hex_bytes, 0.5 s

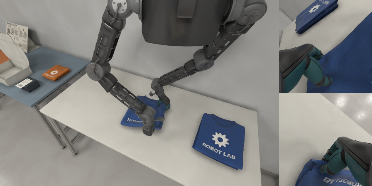R 88 875 587, 32 69 64, -30 72 -63, 4, tips 14 30 126, 22 49 125, 5 49 126, -13 49 122. L 171 926 806, -17 98 8, -88 -19 43, 39, tips 15 -20 124, 21 -74 125, 4 -73 125, -12 -73 121. Base. Camera 1745, 0 69 73, 100 0 0

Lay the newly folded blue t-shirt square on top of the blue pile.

800800800800800800FFF8008008008008008008008008008008008008068148077247F77FBBC08017C58038008367FE80184880180085F801800800800
